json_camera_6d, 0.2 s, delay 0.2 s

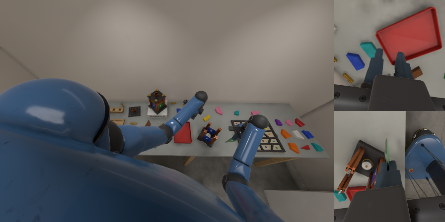R 451 180 734, 0 56 83, 9 82 -56, 2. L 207 41 857, 0 56 83, -59 67 -46, 23. Base. Camera 945, 0 -56 -83
{"right": {"position": [0.451, 0.180, 0.734], "rotation": [0.996, -0.075, 0.054, 0.093, 0.824, -0.559], "gripper": 0.002}, "left": {"position": [0.207, 0.041, 0.857], "rotation": [0.811, 0.483, -0.332, -0.586, 0.670, -0.456], "gripper": 0.023}, "base": [0.000, 0.000, 0.000]}

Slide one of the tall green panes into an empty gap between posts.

{"right": {"position": [0.428, 0.114, 0.743], "rotation": [0.921, -0.322, 0.218, 0.389, 0.765, -0.513], "gripper": 0.000}, "left": {"position": [0.200, 0.035, 0.862], "rotation": [0.811, 0.485, -0.328, -0.586, 0.671, -0.455], "gripper": 0.023}, "base": [0.000, 0.000, 0.000]}
